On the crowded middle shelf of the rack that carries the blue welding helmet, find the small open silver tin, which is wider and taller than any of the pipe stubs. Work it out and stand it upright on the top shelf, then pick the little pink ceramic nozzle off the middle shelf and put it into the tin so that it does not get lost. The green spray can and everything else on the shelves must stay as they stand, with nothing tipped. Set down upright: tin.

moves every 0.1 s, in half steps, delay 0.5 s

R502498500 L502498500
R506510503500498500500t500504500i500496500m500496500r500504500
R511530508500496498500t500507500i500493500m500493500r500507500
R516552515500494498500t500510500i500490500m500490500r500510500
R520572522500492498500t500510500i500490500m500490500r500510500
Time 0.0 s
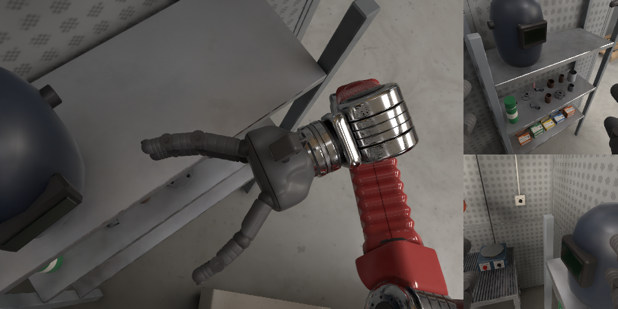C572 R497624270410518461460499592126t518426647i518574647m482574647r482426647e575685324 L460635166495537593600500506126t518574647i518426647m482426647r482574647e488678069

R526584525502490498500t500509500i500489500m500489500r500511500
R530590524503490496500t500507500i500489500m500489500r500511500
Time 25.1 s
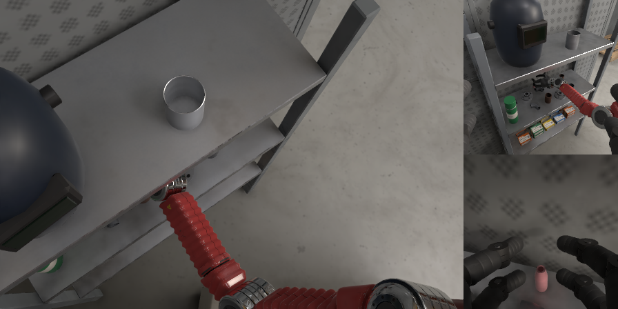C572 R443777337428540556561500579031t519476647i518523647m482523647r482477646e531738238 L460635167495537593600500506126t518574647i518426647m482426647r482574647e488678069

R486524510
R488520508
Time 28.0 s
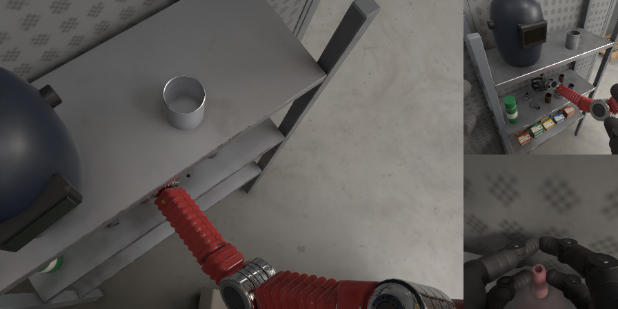C572 R438786340428541556561500579000t519493646i518506646m482512647r482484646e532737248 L460635167495537593600500505126t518574647i518426647m482426647r482574647e488678069

R533440477513476521500e598538530
R552444463511474518500e620538534
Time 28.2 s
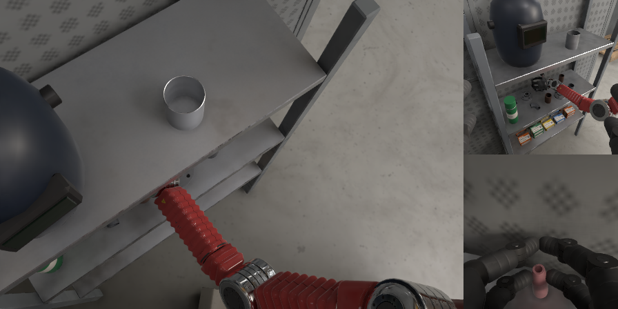C572 R438784340427540555561500580000t519493646i518506646m482512647r482484646e532737247 L460635167495537593600500506126t518574647i518426647m482426647r482574647e488678069

R569446454507474516500e635530531
R581452446504474513500e631522516
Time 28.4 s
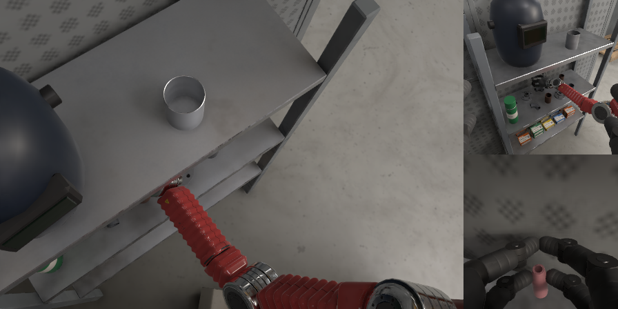C572 R439776339422534553557500582000t519493646i518506646m482512647r482484646e539741246 L460635166495537593600500505126t518574647i518426647m482426647r482574647e488678069

R585456444502478511500
R585458446503480507500
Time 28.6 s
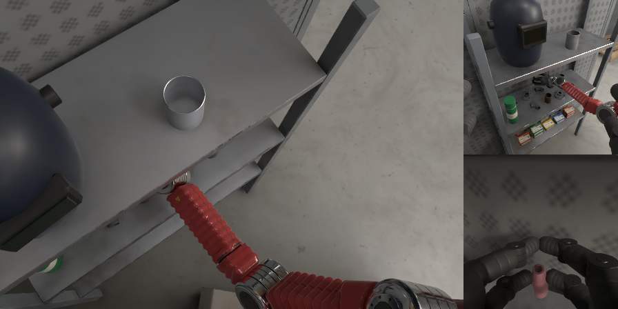C572 R441771338418528549552501586000t519493646i518506646m482512647r482484646e543743248 L460635167495537593600500505126t518574647i518426647m482426647r482574647e488678069

R585458448501482504500
R586458453499482504500e596494489
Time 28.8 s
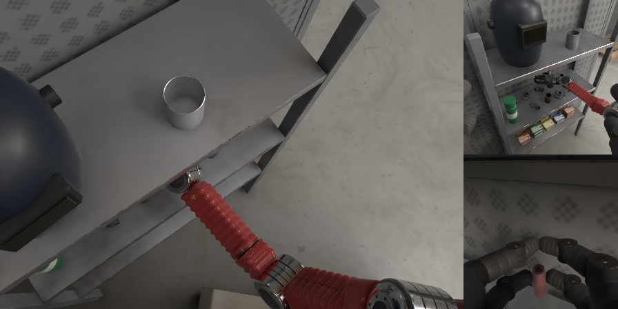C572 R447764333411519541542500591000t519493646i518506646m482512647r482484646e562749252 L460635167495537593600500505126t518574647i518426647m482426647r482574647e488678069

R590456453500482502500e594488487
R589454455502482500500e591482490
